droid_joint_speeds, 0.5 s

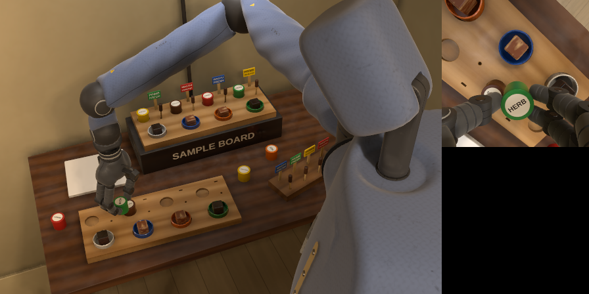R joints 89 55 -110 99 -69 -4 61, 731 -423 112, 0 0 -100, 31 95 1, 31, tips 0 -27 177, 15 27 178, -15 26 179. Torso joints 890. Base. Camera 110 559 1298, 23 -71 -66, -96 -27 -4

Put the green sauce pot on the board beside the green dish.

[0.03, 0.19, -0.06, 0.15, 0.02, -0.04, -0.79, 0.89, 0.000, 0.000, 0.000, 0.000, 0.000, 0.000, 0.000, 0.000, 0.000, 0.000, 0.000, 0.000, 0.000]
